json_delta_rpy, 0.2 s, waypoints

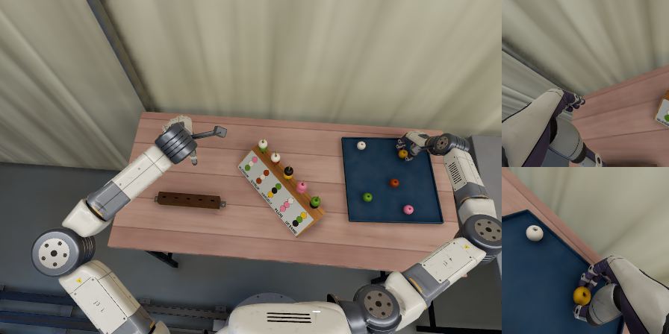R 529 -646 23, -8 13 -99, 99 -8 -9, 26, tips 15 24 125, 24 65 126, 6 65 126, -10 40 66, -22 39 60. L 615 91 306, 0 0 -100, -100 0 0, 96, tips 15 12 123, 21 -106 124, 4 -106 125, -13 -107 122, -28 -104 102. Base. Camera 128 25 1151, 40 -9 -91, -25 -97 -2

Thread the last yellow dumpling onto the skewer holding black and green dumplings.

{"right": {"position": {"x": 0.0, "y": 0.0, "z": 4.1}, "rotation": {"roll": 0.0, "pitch": 0.0, "yaw": 0.2}, "grip": 0.11, "thumb": {"thumb_x": 0.0, "thumb_y": 3.1, "thumb_z": -0.1}, "index": {"index_x": -0.1, "index_y": -4.6, "index_z": -0.1}, "middle": {"middle_x": 0.0, "middle_y": -4.6, "middle_z": -0.1}, "ring": {"ring_x": -0.1, "ring_y": 0.0, "ring_z": 0.1}, "little": {"little_x": 0.8, "little_y": -0.2, "little_z": -0.3}}, "left": {"position": {"x": 0.0, "y": -0.4, "z": 0.1}}, "base": {"forward": 0.0, "left": 0.1, "turn_left": 0.0}}
